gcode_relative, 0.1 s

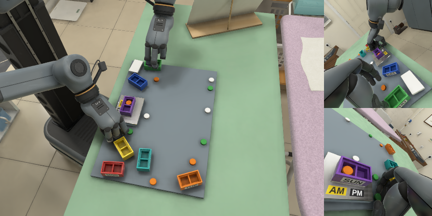R 473 -180 10, -1 -11 -99, 98 -18 1, 6, tips 17 29 108, 25 60 109, 6 44 75, -13 40 66. L 460 89 82, 1 0 -100, -29 96 0, 49, tips 17 -14 124, 27 -80 125, 6 -80 124, -13 -40 66. Base. Camera 800 -404 674, -30 46 -83, 86 52 -2

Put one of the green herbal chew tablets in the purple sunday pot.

T1 G91 G1 X0.0 Y0.0 Z0.0 A0.0 B0.0 C0.0 S5.5
T1 M100 (thumb) 0.0 -3.0 0.1
T1 M100 (index) -0.1 2.1 0.3
T2 G91 G1 X-7.0 Y-18.7 Z-1.6 A0.1 B0.0 C-6.1 S48.6
